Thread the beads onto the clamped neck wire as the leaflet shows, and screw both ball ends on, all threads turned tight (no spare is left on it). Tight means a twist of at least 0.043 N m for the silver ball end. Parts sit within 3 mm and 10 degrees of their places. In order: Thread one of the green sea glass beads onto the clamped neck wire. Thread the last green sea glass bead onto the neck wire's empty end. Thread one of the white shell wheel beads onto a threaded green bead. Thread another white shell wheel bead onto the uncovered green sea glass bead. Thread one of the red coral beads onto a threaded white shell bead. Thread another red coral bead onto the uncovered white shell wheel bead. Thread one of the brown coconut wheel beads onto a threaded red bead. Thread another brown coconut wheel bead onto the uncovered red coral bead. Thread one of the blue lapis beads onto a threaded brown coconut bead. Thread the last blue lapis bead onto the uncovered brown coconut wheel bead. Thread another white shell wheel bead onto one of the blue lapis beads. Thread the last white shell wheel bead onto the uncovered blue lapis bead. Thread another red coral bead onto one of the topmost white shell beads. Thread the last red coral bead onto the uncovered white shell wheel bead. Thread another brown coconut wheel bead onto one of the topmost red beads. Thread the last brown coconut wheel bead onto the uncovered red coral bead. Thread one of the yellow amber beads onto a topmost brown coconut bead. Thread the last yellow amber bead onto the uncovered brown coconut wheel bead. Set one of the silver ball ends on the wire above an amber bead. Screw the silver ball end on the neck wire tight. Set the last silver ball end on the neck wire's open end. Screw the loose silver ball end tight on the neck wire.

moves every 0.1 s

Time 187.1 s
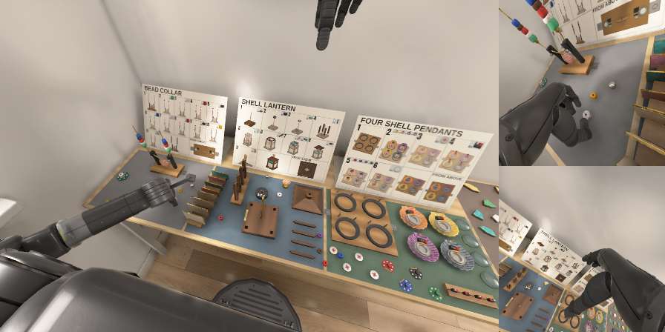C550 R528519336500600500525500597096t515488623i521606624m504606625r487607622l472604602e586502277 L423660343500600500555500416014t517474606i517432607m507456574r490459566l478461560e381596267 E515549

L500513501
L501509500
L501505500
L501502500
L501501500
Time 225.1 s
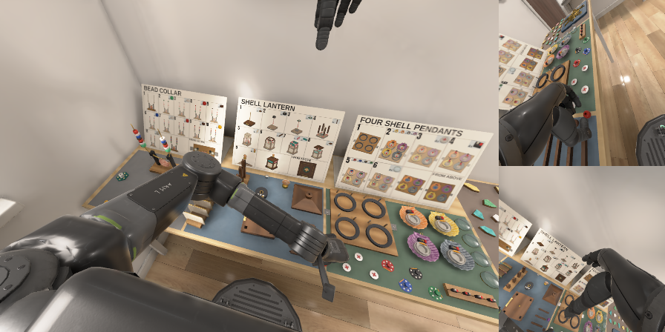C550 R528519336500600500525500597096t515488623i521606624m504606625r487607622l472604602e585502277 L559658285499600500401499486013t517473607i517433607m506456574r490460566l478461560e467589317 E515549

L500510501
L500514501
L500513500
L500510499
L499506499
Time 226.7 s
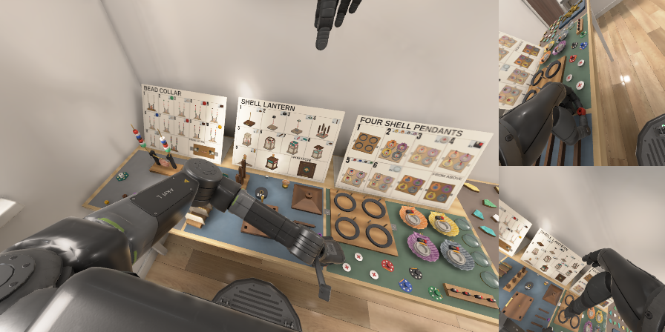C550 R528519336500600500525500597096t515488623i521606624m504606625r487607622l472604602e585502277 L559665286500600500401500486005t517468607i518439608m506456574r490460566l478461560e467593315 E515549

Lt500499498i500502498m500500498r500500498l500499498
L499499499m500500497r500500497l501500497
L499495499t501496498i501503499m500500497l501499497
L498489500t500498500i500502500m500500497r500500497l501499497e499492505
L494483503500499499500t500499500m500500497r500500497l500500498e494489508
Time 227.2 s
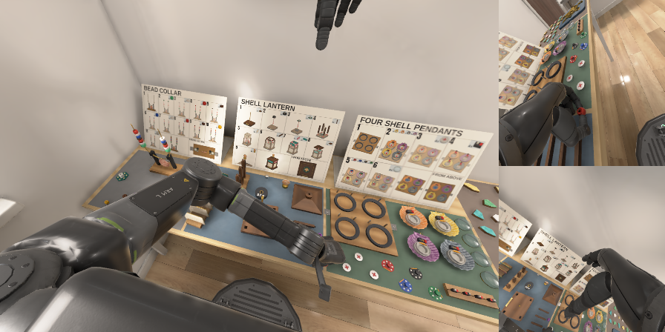C550 R528519336500600500525500597096t515488623i521606624m504606625r487607622l472604602e585502277 L559663286500600500401500486005t518468605i518439607m506456570r490460563l479460556e467592316 E515549

L488478507500497500500m500500497r500499498l500500498
L479471512500494500500
L471465516500491500500r499499499
L465461520500490500500
L464460522500489500500e464476514
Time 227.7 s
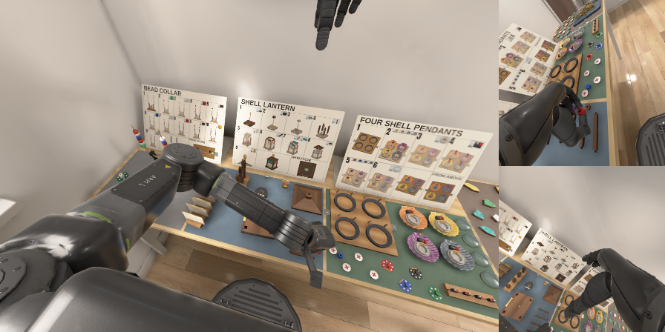C550 R528519336500600500525500597096t515488623i521606624m504606625r487607622l472604602e585502277 L548648292500600500403500475004t518467606i518439608m506456568r490459560l479460554e454585322 E515549

L463462523500488500500t500498499i500503499e463475512
L462463524500488501500
L461466525500487501500i501504499m500500499r500499499l500499499
L461466526500487501500t501497499i501505498m500499498r500499498
L460468527500486500500l500499498e457475499
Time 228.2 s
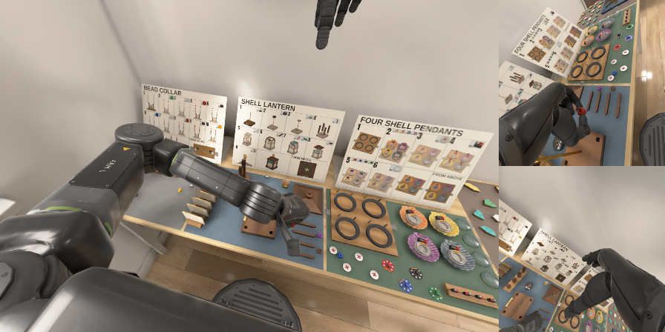C550 R528519336500600500525500597096t515488623i521606624m504606625r487607622l472604602e585502276 L528630305500600500411500454004t518467606i518440608m506456567r490459560l478459554e434573325 E515549

L459470527500486500500t500497499m500499498r500499498
L458473528500486501500
L458474529500485501500
L458476530500485501500
L457477530500485500500e457481480
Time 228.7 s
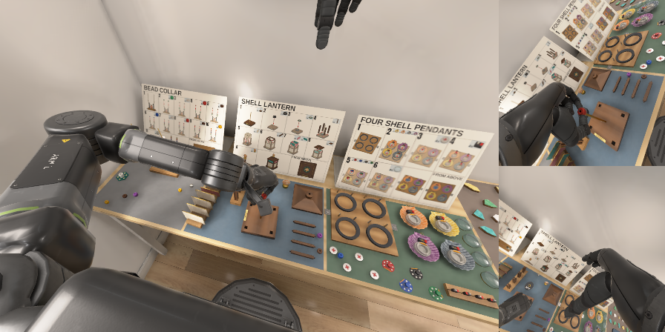C550 R528519336500600500525500597096t515488623i521606624m504606625r487607622l472604602e586502276 L507616320500600500426500433005t518467606i518440608m506455565r490458558l478459552e411562320 E515549

L456479531500485500500i500503499e458482477
L455481531500484500500t500498499i500502499m500501501r500500501l501500501e460483475
L455484531500484501500m500501502
L455485532500484501500r500501502l501501502
L455487531500484501500m500500502
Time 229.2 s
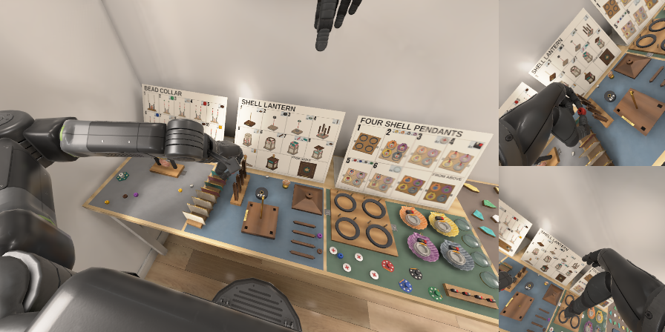C550 R528520336500600500525500597096t515488623i521606624m504606625r487607622l472604602e586502277 L483608337500600500448500415004t518467606i518440608m506456566r490458559l479459553e391555307 E515549

L455488531500484500500
L455490531500484501500
L454492532500484501500
L453493532501484501500
L453494531501484500500
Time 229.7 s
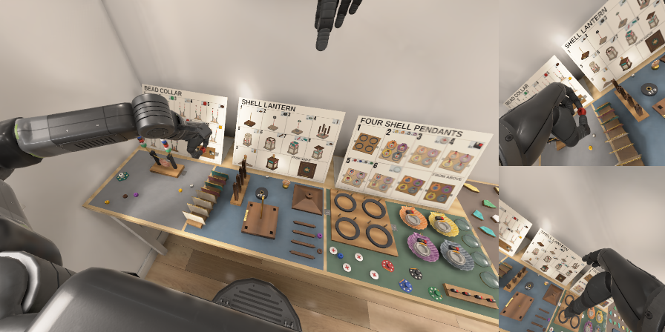C550 R528520336500600500525500597096t515488623i521606624m504606625r487607622l472604602e586502277 L459603353500600500474500403004t518467606i518440608m506456567r490459560l479460554e381553296 E515549

L453495531500484500500
L453495531500485500500
L453496530500485501500e493495491
L452496529501485501500
L455496527501487501500
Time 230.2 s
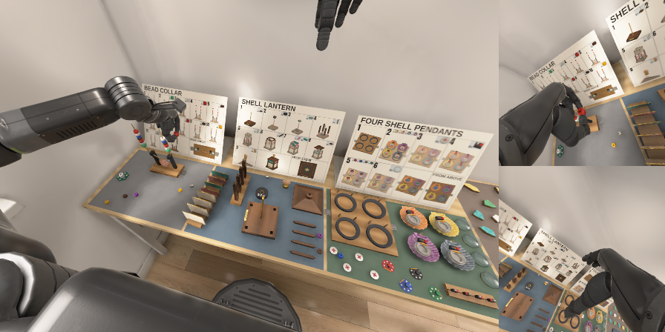C550 R528519336500600500525500597096t515488623i521606624m504606625r487607622l472604602e586502276 L434601369500600499501499400004t518467606i518440608m506456567r490459560l479460554e377552290 E515549

L460497523500489500500
L467498519500491500500
L474498514501492501500
L483498509501495501500
L490499505
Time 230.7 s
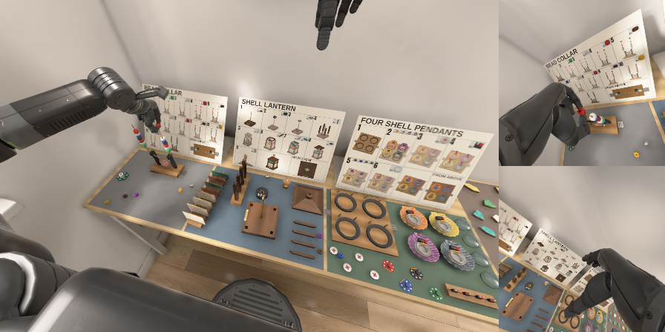C550 R528519336500600500525500597096t515488623i521606624m504606625r487607622l472604602e587502276 L418601379500600500517500401004t518467606i518440608m506456567r490459560l479460554e377552289 E515549

L496499502500499500500
hold
hold
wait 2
L502498498
L503498498
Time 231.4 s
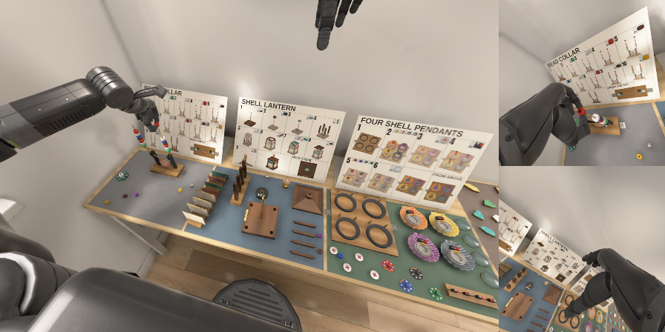C550 R528519336500600500525500597096t515488623i521606624m504606625r487607622l472604602e586502276 L416601379500600499517499402004t518467606i518440608m506456567r490459560l479460554e377552289 E515549

hold
hold
hold
L500502499
L500504498
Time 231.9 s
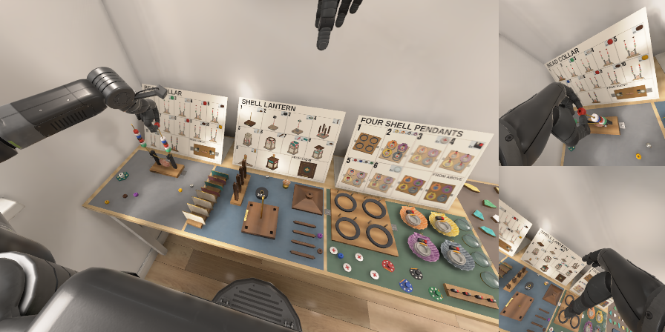C550 R528519336500600500525500597096t515488623i521606624m504606625r487607622l472604602e586502276 L417601379500600500517500402004t518467606i518440608m506456567r490459560l479460554e377552289 E515549

L500506498
L501508498
L501512499
L501515499
L500511499
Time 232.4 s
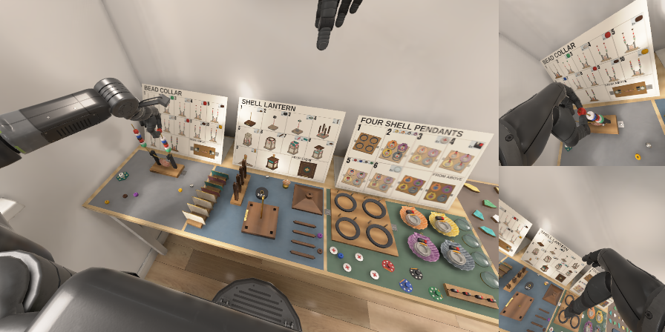C550 R528519336500600500525500597096t515488623i521606624m504606625r487607622l472604602e586502276 L417608379500600499517499402004t518467606i518440608m506456567r490459560l479460554e377553289 E515549

hold
hold
L501498499
L501499499t500499500
L501502499i500501500
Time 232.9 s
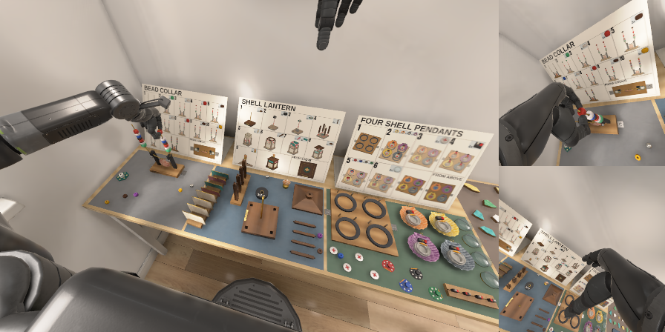C550 R528519336500600500525500597096t515488623i521606624m504606625r487607622l472604602e586502276 L417608379500600500517500402005t518468606i518440608m506456567r490459560l479460554e377554289 E515549

L501506499t500501500i500499500
L501507499t500501500
L501504499t500502500i500498499
Lt500503501i500497500
L501497499t500505500i500496500
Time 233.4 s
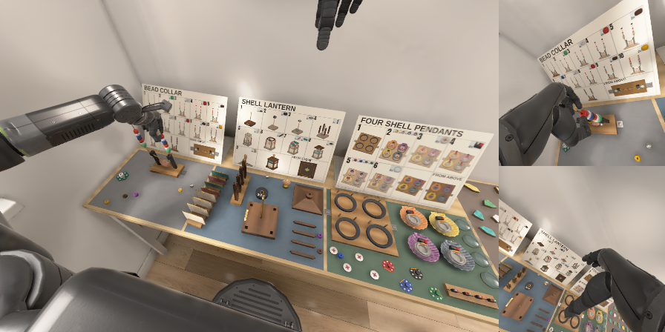C550 R528519336500600500525500597096t515488623i521606624m504606625r487607622l472604602e586502276 L417611379500600500517500402009t518470607i518437608m506456567r490459560l479460554e377554289 E515549

L501490499t500503499m500500502r500500502l500500502
L501484499m500501504l500501503
L500482498i499499500m500501505l500501504
L499486497500499500500m500500504r500500502
L494491494500497500500t500500501m500500503r500500502
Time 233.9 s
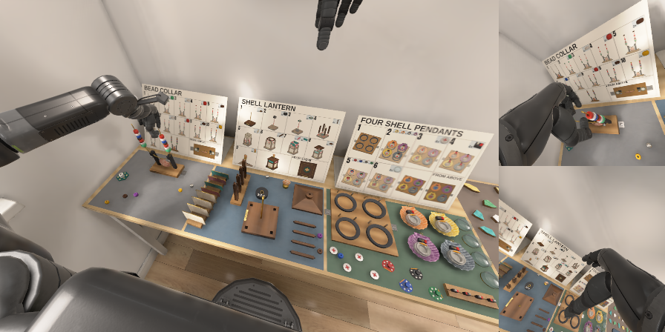C550 R528519336500600500525500597096t515488623i521606624m504606625r487607622l472604602e586502276 L416605379500600500518500402012t518473606i517434608m506457573r490459563l479461558e377553289 E515549

L487496489500494500500r500500502l500500501
L476501481500490500500r500500502l500500501
L467506474500486500500
L461513470500483501500r500501501
L459519470500481501500r500501501
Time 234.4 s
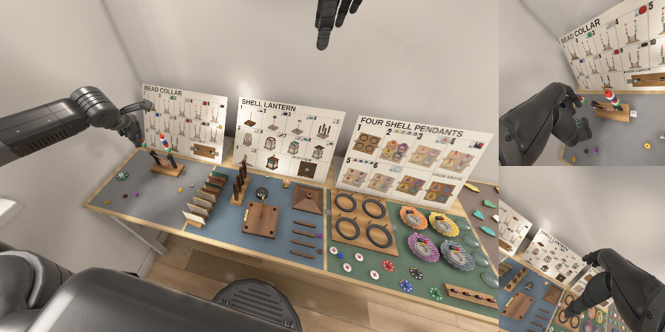C550 R528519336500600500525500597096t515488623i521606624m504606625r487607622l472604602e587502277 L401609368500600500540500408012t518473607i517434608m506457574r490459565l478461559e372553278 E515549

L462527472500481500500
L466535475500481500500
L471542478500481500500
L475546481500481500500
L478547484500482500500
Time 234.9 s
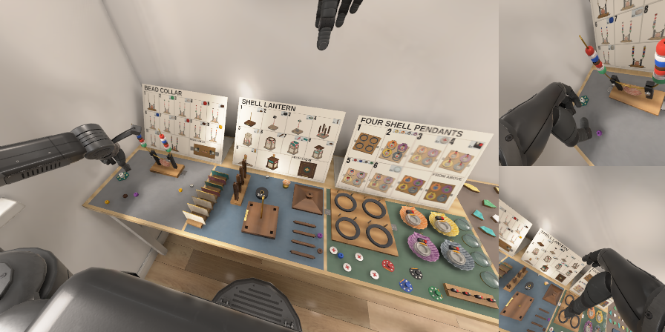C550 R528519336500600500525500597096t515488623i521606624m504606625r487607622l472604602e587502277 L385629356501600500568500427012t518473607i517434608m506457574r490460566l478461559e369553271 E515549

L479549484500483501500
L480546484500483501500
L481543483500484500500
L483536485500486500500
L485528487500488500500
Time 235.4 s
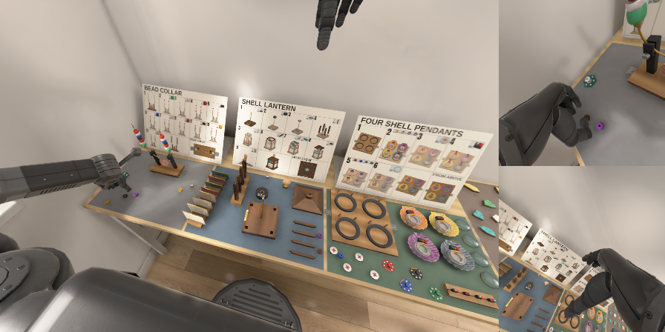C550 R528519336500600500525500597096t515488623i521606624m504606625r487607622l472604602e587502277 L375651349500600500585500448012t518473607i517434608m506457574r490460566l478461559e371557276 E515549

L489520490500491501500
L493514493500495500500
L496509496500498500500
L497506498e501500504
L498503499e502500506
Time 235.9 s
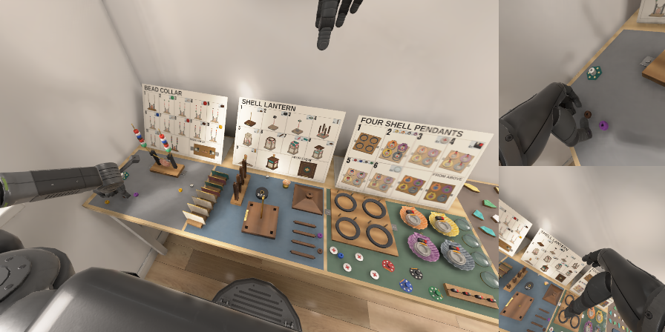C550 R528519336500600500525500597096t515488623i521606624m504606625r487607622l472604602e587502277 L371658346500600500589500454012t518473607i517434608m506457574r490460566l478461559e372558278 E515549

hold
hold
hold
L500504499
L498510499
L498514500
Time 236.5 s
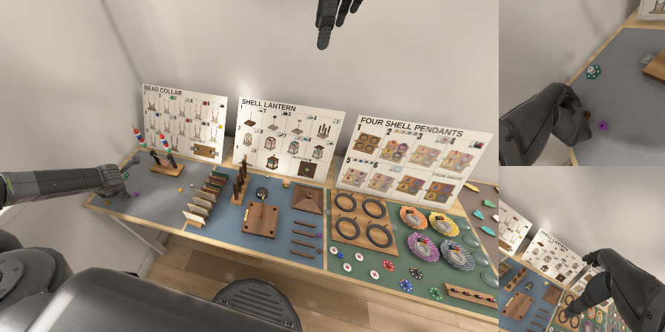C550 R528519336500600500525500597096t515488623i521606624m504606625r487607622l472604602e587502277 L371660346500600500589500454012t518473607i517434608m506457574r490460566l478461559e372559280 E515549

L500513500
L501509500
L501504499
L501501499
L501501499
